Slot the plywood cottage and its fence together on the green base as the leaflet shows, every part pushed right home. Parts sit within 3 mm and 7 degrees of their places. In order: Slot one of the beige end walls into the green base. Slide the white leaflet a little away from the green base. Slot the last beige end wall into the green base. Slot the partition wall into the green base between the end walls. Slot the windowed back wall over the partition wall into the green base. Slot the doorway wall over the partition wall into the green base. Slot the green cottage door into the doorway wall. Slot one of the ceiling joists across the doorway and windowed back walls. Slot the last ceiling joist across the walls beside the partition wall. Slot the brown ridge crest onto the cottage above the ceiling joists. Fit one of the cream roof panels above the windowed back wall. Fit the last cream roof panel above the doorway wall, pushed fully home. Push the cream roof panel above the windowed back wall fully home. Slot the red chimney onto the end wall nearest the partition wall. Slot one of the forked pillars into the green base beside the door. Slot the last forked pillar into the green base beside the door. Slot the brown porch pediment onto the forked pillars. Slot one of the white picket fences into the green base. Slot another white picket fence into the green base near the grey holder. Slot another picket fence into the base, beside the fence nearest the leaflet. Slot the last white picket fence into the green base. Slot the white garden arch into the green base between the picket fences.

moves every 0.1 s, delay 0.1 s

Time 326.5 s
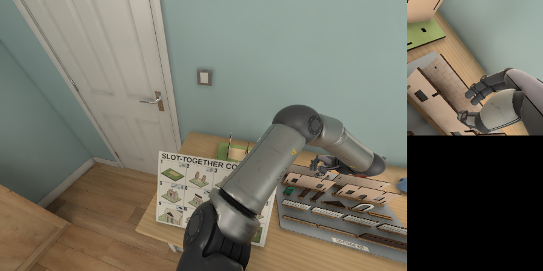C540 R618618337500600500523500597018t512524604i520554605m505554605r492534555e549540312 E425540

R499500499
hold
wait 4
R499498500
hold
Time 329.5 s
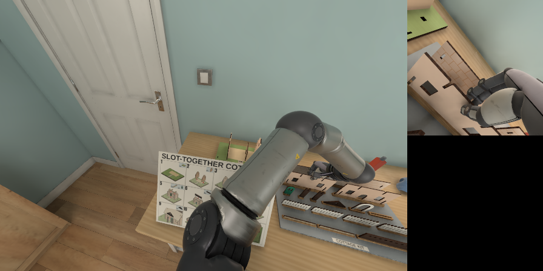C540 R618626336500600500527500596000t513533604i520545605m505545605r492534551e552543311 E425540

R498468500e490491504
R498461500r500501498e488489504
R496455502e485487505
R495450503
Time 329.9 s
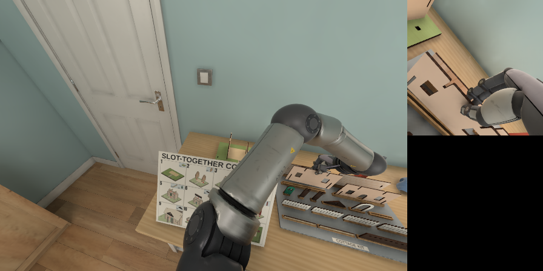C540 R618615337500600500527500596000t513533604i520545605m505545605r492534549e549540312 E425540

R492445506r500501498
R488441510
R482441517
R475444523
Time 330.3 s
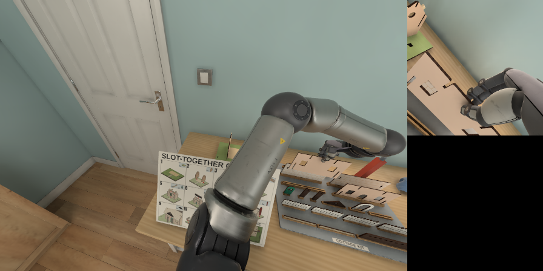C540 R616596339500600500527500596000t513533604i520545605m505545605r491536547e542534314 E425540

R469450530
R464458535
R460467540
R457476543e462502517
